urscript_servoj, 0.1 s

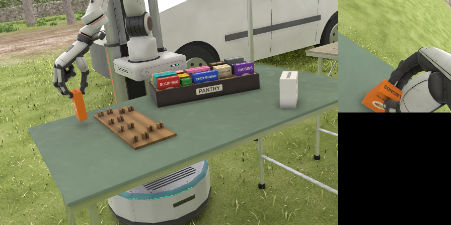R joints 48 11 124 -67 35 84, 363 -450 143, 0 0 -100, -5 -100 0, 28, tips 22 44 176, 33 93 177, 9 92 177, -14 58 81, -31 59 74. Torso joints 516. Base. Camera 1697 -748 491, -83 43 -34, 50 86 -12
servoj([0.8306, 0.1950, 2.1568, -1.1710, 0.6102, 1.4670])
rq_move(203)
set_thumb([0.022, 0.044, 0.176])
set_index([0.033, 0.093, 0.177])
set_middle([0.009, 0.092, 0.177])
set_ring([-0.014, 0.058, 0.081])
set_little([-0.031, 0.059, 0.074])
set_torso([0.516])
set_base([0.000, 0.000, 0.0000])

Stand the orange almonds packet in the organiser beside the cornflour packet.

servoj([0.7662, 0.0843, 2.2158, -1.1015, 0.6271, 1.3561])
rq_move(231)
set_thumb([0.023, 0.060, 0.172])
set_index([0.033, 0.086, 0.176])
set_middle([0.008, 0.084, 0.175])
set_ring([-0.014, 0.060, 0.080])
set_little([-0.030, 0.059, 0.073])
set_base([0.000, 0.000, 0.0001])
